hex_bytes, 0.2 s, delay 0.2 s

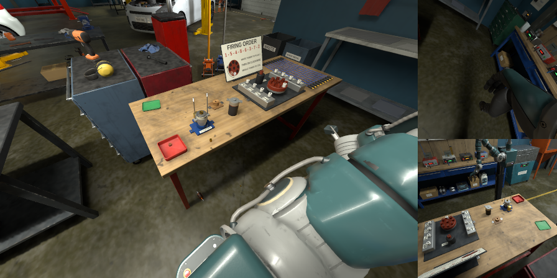R 465 481 218, 1 100 1, 100 -1 5, 30, tips 15 24 124, 21 69 125, 4 70 125, -12 70 121, -28 73 110. Base. Head -38 50. Camera 1438, 0 77 64, 100 0 0

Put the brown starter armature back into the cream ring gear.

7F87FF8EE800800800AEB800800800800800800800800800800800800800800800800800800800800
